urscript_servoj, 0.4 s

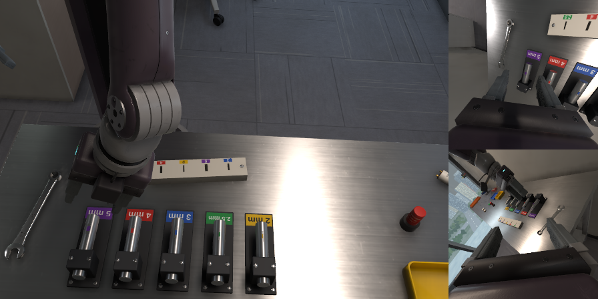R joints 20 2 83 98 -74 -68 -158, 357 -84 985, 53 76 -39, 65 -65 -38, 94. L joints 2 46 26 76 40 41 -35, 511 113 918, 0 -42 -91, -1 91 -42, 57. Torso joints 782. Camera 803 285 1443, -60 3 -80, -2 100 5
servoj([0.3434, 0.0269, 1.4486, 1.7084, -1.2876, -1.1851, -2.7591]) # right
rq_move(0) # right
servoj([0.0429, 0.8099, 0.4457, 1.3212, 0.7024, 0.7168, -0.6115]) # left
rq_move(99) # left
set_torso([0.782])

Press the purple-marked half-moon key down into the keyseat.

servoj([0.3414, 0.0292, 1.4482, 1.7053, -1.2858, -1.1840, -2.7577]) # right
servoj([0.1273, 0.6862, 0.4659, 1.4273, 0.6544, 0.7528, -0.6550]) # left
rq_move(0) # left
